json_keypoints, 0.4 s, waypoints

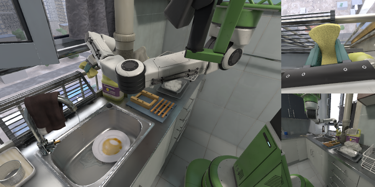R 993 -27 404, 64 -8 -76, -12 -99 0, 36. Base. Camera 463 623 780, 24 -79 -57, -94 -32 6
{"arm": {"points": [916.1, -17.7, 495.6, 996.3, 1.0, 404.0, 989.9, -54.5, 404.1]}, "base": [0.0, 0.0, 0.000]}

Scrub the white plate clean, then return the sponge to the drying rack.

{"arm": {"points": [816.2, 30.4, 465.6, 895.5, 48.9, 373.5, 889.8, -4.3, 373.4]}, "base": [0.4, 0.1, 0.000]}
